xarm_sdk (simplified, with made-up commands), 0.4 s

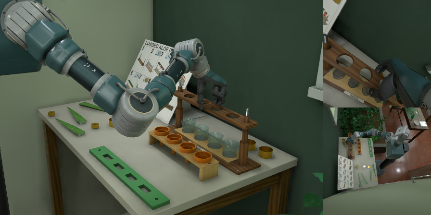R 611 -184 158, 1 -1 -100, 100 10 0, 50, tips 15 14 125, 23 79 126, 6 79 125, -10 43 56, -22 42 51. Base. Camera -91 -1174 595, 43 83 -35, 89 -46 1
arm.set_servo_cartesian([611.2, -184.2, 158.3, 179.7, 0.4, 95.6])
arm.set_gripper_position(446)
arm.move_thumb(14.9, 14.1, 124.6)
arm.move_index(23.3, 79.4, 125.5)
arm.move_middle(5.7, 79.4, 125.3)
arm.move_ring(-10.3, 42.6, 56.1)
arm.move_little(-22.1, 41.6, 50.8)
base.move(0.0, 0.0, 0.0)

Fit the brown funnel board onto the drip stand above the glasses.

arm.set_servo_cartesian([610.6, -184.2, 144.6, 179.7, 0.4, 95.5])
arm.set_gripper_position(315)
arm.move_thumb(17.7, 41.3, 119.5)
arm.move_index(22.8, 65.0, 123.6)
arm.move_middle(5.9, 66.1, 122.2)
arm.move_ring(-10.7, 42.1, 55.9)
arm.move_little(-21.6, 41.6, 51.1)
base.move(-0.1, 0.1, 0.0)
